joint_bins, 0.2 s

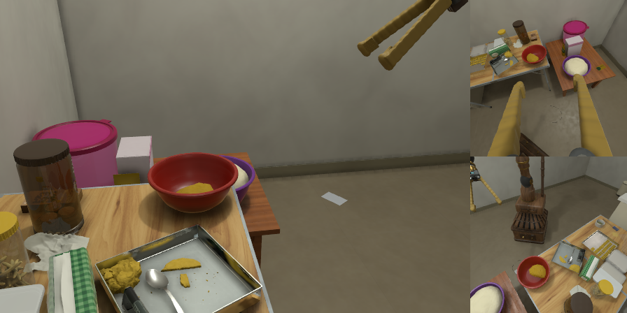R joints 22 7 128 69 41 69, 715 -73 339, 56 43 -71, 59 -81 -2, 140. Camera 426 906 539, 52 -73 -44, -81 -58 1

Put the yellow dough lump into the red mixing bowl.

126 129 128 129 127 127 244
